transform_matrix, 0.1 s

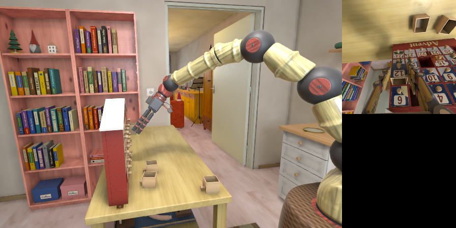R 643 -550 205, 62 -5 -78, 8 100 0, 49. Base. Camera 650 369 448, -19 -96 -19, -98 20 -2
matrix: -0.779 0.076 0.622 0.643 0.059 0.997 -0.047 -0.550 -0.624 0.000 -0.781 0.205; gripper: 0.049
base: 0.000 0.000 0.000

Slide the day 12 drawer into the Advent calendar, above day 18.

matrix: -0.805 0.029 0.593 0.657 0.024 1.000 -0.016 -0.552 -0.593 0.001 -0.805 0.208; gripper: 0.043
